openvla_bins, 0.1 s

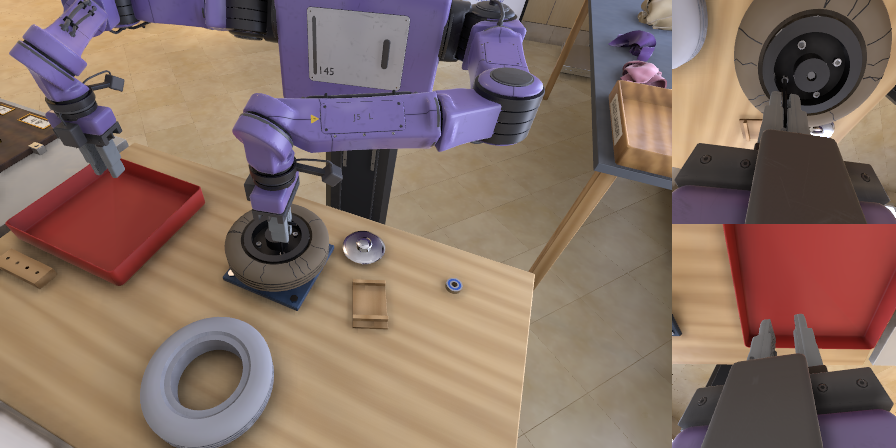R -438 -109 725, -2 68 73, -98 -17 13, 25. L -95 13 661, -2 68 73, 20 -72 67, 8. Base. Camera 637, 2 -68 -73

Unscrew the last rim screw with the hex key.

128 128 128 128 128 128 67 128 128 128 129 97 95 0 128 128 128
